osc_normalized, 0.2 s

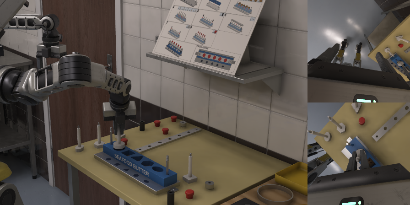R 272 -420 113, 32 22 -92, 57 -82 0, 11. L 401 -48 248, 0 0 -100, 0 -100 0, 110. Base. Camera -1106 -1205 757, 86 40 -32, 43 -90 0

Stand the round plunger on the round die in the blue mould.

[-0.001, 0.003, -0.014, 0.000, 0.000, 0.000, 1.00, 0.000, 0.000, 0.000, 0.000, 0.000, 0.000, -1.00, 0.000, 0.000, 0.000]
